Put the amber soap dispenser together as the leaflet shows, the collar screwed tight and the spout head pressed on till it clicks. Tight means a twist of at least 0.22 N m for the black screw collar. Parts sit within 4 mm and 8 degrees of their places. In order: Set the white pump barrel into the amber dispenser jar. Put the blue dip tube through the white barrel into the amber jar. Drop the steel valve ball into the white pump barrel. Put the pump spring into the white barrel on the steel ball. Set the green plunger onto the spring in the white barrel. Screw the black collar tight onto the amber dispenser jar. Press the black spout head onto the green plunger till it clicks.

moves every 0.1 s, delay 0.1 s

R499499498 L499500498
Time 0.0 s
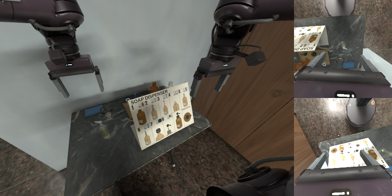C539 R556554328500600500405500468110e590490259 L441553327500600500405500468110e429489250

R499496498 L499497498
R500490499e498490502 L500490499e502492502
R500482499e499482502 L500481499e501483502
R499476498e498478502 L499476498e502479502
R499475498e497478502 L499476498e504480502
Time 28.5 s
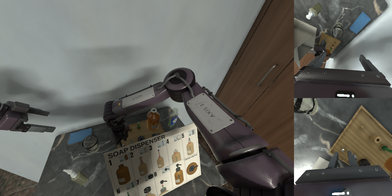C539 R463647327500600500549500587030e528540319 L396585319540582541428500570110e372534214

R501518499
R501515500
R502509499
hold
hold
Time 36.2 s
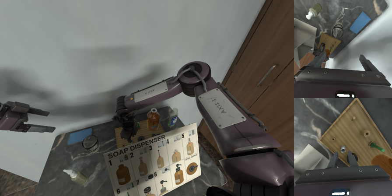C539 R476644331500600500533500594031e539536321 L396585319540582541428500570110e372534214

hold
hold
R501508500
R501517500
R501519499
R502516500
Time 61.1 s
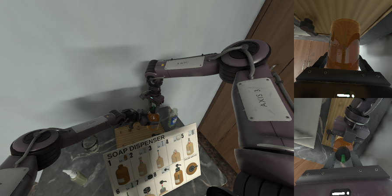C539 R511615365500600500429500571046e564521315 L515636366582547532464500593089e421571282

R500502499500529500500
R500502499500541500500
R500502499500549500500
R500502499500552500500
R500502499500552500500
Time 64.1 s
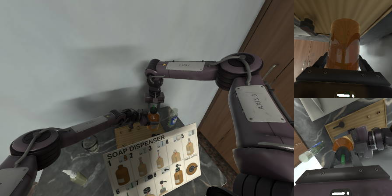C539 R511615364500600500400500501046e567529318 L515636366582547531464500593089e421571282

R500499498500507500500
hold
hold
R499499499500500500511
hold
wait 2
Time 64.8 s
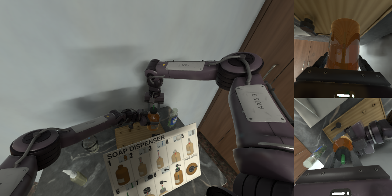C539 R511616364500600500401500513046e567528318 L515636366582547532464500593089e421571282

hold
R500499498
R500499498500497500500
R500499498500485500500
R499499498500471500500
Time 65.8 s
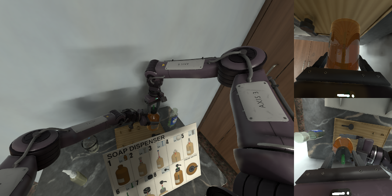C539 R511615364500600500422500437057e565524316 L515636366583547532464500593089e421571282

R499500498500446499500
R499499499501446500500e494499501
R500499498500447500500e497502502
R501500498500447500500e497504503
R500499499500446500500e496503502
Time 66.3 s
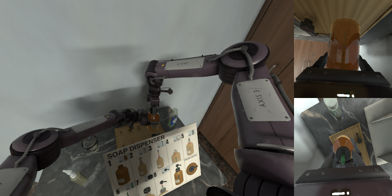C539 R511616364500600500512500401057e564522315 L515636366583547532464500593089e421571282

R499499499500446500500e498503501
R499498499501447500500
R500499498501447500500e496501501
R500499498500446500500e497504502
R500500498500446500500
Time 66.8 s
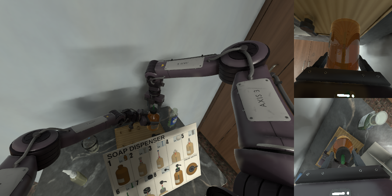C539 R511615364500600500591500459057e564521315 L515636366583547532464500593089e421571282

R499499499500446500500e496501502
R499498498500446500500
R500499498500447500500e498504502
R500499499501447500500
R500500499500446500500e497504502
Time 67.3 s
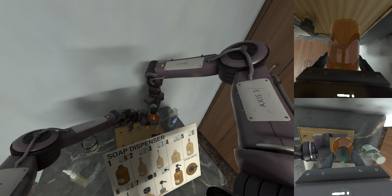C539 R511615364500600500583500556057e564522316 L515636366583547532464500593089e421571282

R499498498500446500500
R500500498500447500500e497502502
R499499499500447500500e498504502
R500500499500446500500
R500499499500446500500
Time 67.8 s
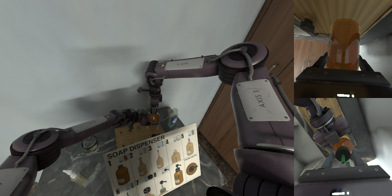C539 R511616364500600500495500600057e564522316 L515636366582547532464500593089e421571282

R499498498500448500500
R499498498500455500500
R500499498500464500500
R500499499501479500500
hold
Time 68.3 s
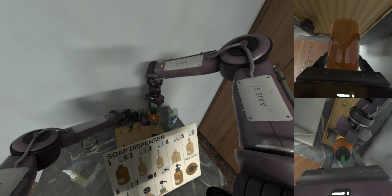C539 R511615364500600500419500559057e562517314 L515636366583547532464500593089e421571282

hold
R499499498500500500485
hold
hold
hold
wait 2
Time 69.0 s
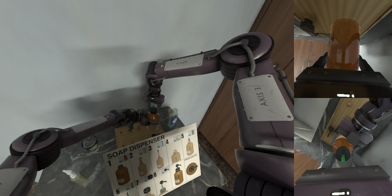C539 R511615364500600500416500554048e562517314 L515636366583547532464500593089e421571282

R500500499
hold
R500501499500503500495
R500501499500515500500
R500501499500529500500
R500501499500542500500
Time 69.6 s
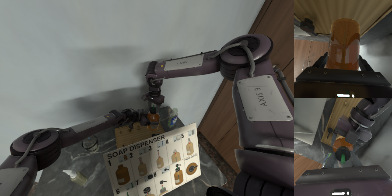C539 R511615365500600500425500566047e562518314 L515636366582547532464500593089e421571282

R500501499500551500500
R500501499500554500500
R500501499500554500500
R500501499500555500500
R500501499500555500500
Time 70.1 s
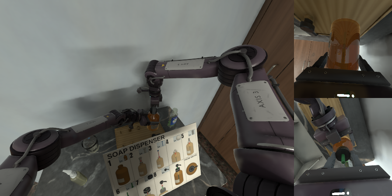C539 R511616364500600500510500599047e565524316 L515636366582547532464500593089e421571282

R500501499500555500500
R500500499500554500500e498505502
R500500499500554500500
R500500499500555500500e497501501
R500500499500554500500e496500501
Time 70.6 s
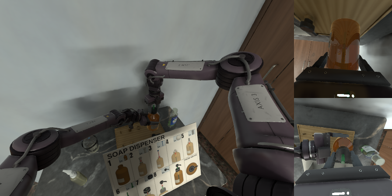C539 R511616364500600500591500543047e566528318 L515636366582547531464500593089e421571282

R500500499500554500500e496500501
R499500499500554500500e496501501
R500500499500554500500e496501501
R500500499500554500500e495502502
R500499499500554500500e496500501
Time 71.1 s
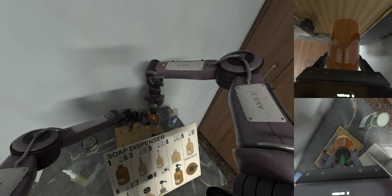C539 R511616364500600500583500445047e566527318 L515636366582547531464500593089e421571282

R500499499500553500500
R500499499500554500500e497504502
R500499499500554500500e495499501
R500499499500554499500
R500499498500554499500e496501501
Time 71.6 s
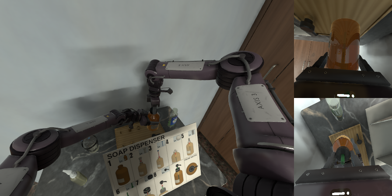C539 R511616364500600499497499400047e566528318 L515636366582547531464500593089e421571282

R500499498500554500500e496498500
R500499499500554500500e496498500
R500498499500553500500
R500498499500553499500e496501501
R500498498500553500500
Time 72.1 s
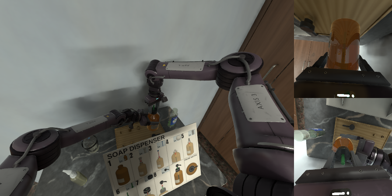C539 R511616364500600500413499450047e567528318 L515636366582547531464500593089e421571282

R500498498500546500500e497504502
R500498498500536500500
R499498499500521500500
hold
hold
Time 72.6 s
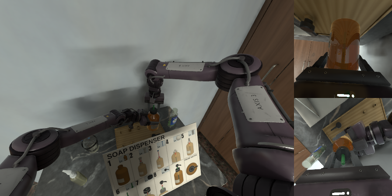C539 R511616364500600500401500513047e567529318 L515636366582547531464500593089e421571282

R500498498
hold
R500498498500500500511
hold
hold
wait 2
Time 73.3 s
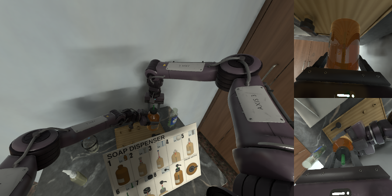C539 R511616364500600500401500513047e567530318 L515636366582547531464500593089e421571282

hold
R499499499500498500500
R499499499500486500500
R499499498500472500500
R500500498500459500500
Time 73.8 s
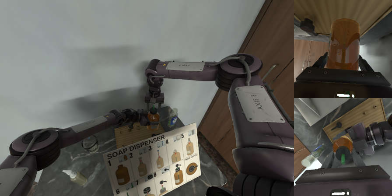C539 R511616364499600500400499504058e567529318 L515636366583547532464500593089e421571282

R500500499501451500500e492490498
R499499499501448500500
R499498498500448500500
R500499498500448500500
R500499499501449500500
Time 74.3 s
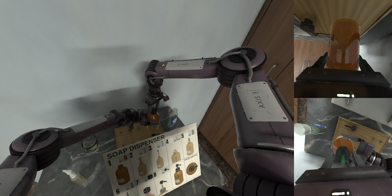C539 R511616364499600499434499425058e565524317 L515636366583547532464500593089e421571282

R499499499501456500500
R499499498500465499500
R500499498500480499500
hold
R500499498500499500500
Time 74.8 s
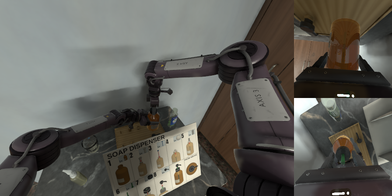C539 R511616364500600500500500400058e563521315 L515636366583547532464500593089e421571282

R500499499500500500485
hold
hold
R499499498
hold
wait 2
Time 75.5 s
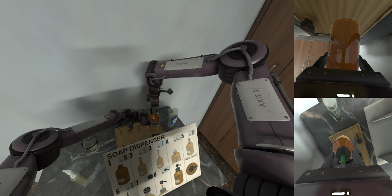C539 R511616364500600500501500400058e563521315 L515636366583547532464500593089e421571282

hold
hold
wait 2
R500500499500500500494
R500501499500502500500
R500501499501514500500
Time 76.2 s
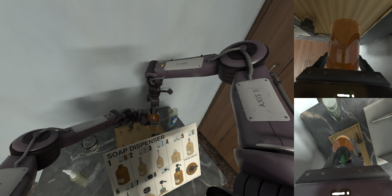C539 R511616364500600499501499400047e563521316 L515636366582547532464500593089e421571282

R500501499500529500500
R500501499500541500500
R500501499500549500500
R500501499500553500500
R500501499500553500500e500510504
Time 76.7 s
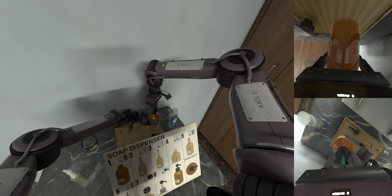C539 R511616364500600499438500421047e565526317 L515636366583547531464500593089e421571282

R500501499500553500500e498504502
R500500499500552500500e497503502
R500500499500546500500
R500500499500537500500 L499498499500499500500
R500500498500523500500
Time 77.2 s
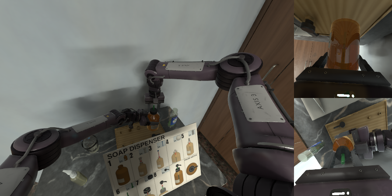C539 R511616364500600500400500498048e567529318 L515636365583547529467500594089e422571282

R500500498500511500500
hold
hold
R500500499500501500515 L499498500500498500521
hold
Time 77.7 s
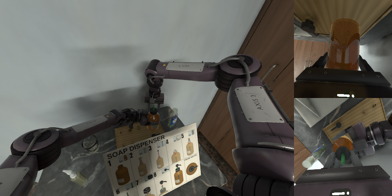C539 R511616364500600500401500512047e567530318 L515636366583547530466500594089e421571282

hold
hold
L499500498500499500500
hold
hold
